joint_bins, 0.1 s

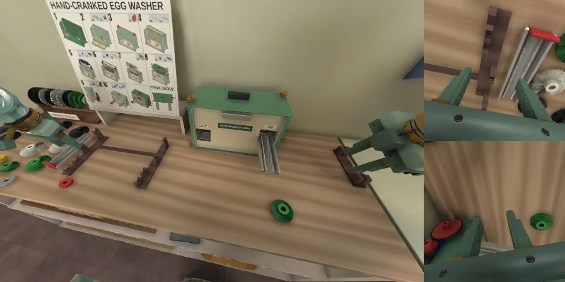R joints 72 63 -36 124 130 -129 3, 477 -292 173, 27 14 -95, -96 -8 -28, 37. L joints 91 92 -81 88 118 -88 22, 451 603 78, 22 0 -98, 0 100 0, 69. Torso joints 219. Base. Head 11 45. Camera 200 16 454, 69 13 -71, 19 -98 0

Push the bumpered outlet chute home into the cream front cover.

128 128 128 128 128 128 128 86 127 126 129 116 131 128 118 159 128 128 128 128 128 128
